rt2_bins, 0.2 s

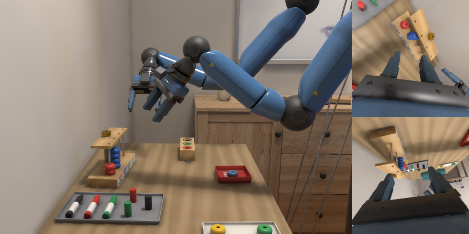R 640 -171 946, 16 69 -71, -97 23 0, 80. L 620 26 973, 53 -23 -82, 44 -75 49, 46. Base. Camera 684 1135 1213, -11 -97 -22, -99 12 0

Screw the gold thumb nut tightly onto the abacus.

1 128 128 128 128 128 128 37 128 128 128 128 128 128 131 128 128 128
